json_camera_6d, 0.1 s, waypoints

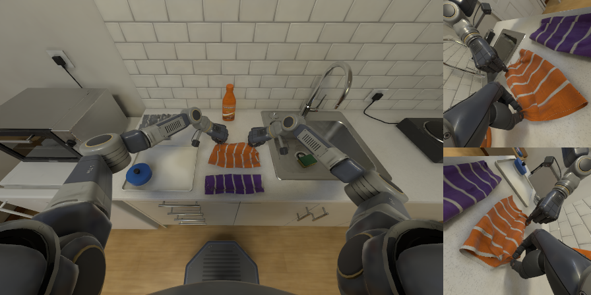R 164 -11 756, 3 36 93, -100 -7 6, 0, tips 15 39 124, 17 54 125, 7 45 63, -10 43 56, -22 42 50. L -7 -26 772, 2 37 93, -100 -8 5, 0, tips 14 -38 124, 16 -53 126, 7 -45 63, -10 -42 56, -22 -42 51. Base. Head 0 52. Camera 1540, 0 -62 -79
{"right": {"position": [0.164, -0.011, 0.756], "rotation": [-0.086, 0.930, -0.358, -0.996, -0.070, 0.059], "gripper": 0.000, "thumb": [0.015, 0.039, 0.124], "index": [0.017, 0.054, 0.125], "middle": [0.007, 0.045, 0.063], "ring": [-0.010, 0.043, 0.056], "little": [-0.022, 0.042, 0.050]}, "left": {"position": [-0.007, -0.026, 0.772], "rotation": [-0.094, 0.926, -0.366, -0.995, -0.080, 0.053], "gripper": 0.000, "thumb": [0.014, -0.038, 0.124], "index": [0.016, -0.053, 0.126], "middle": [0.007, -0.045, 0.063], "ring": [-0.010, -0.042, 0.056], "little": [-0.022, -0.042, 0.051]}, "base": [0.000, 0.000, 0.000], "head": [-0.001, 0.900]}

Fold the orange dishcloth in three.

{"right": {"position": [0.164, -0.010, 0.752], "rotation": [-0.087, 0.936, -0.340, -0.996, -0.069, 0.063], "gripper": 0.000, "thumb": [0.016, 0.046, 0.121], "index": [0.018, 0.048, 0.123], "middle": [0.007, 0.043, 0.065], "ring": [-0.010, 0.041, 0.057], "little": [-0.022, 0.042, 0.050]}, "left": {"position": [-0.009, -0.027, 0.767], "rotation": [-0.090, 0.933, -0.349, -0.996, -0.077, 0.049], "gripper": 0.000, "thumb": [0.016, -0.050, 0.120], "index": [0.018, -0.037, 0.120], "middle": [0.007, -0.044, 0.064], "ring": [-0.010, -0.043, 0.056], "little": [-0.021, -0.041, 0.051]}, "base": [0.000, 0.000, 0.000], "head": [0.002, 0.897]}
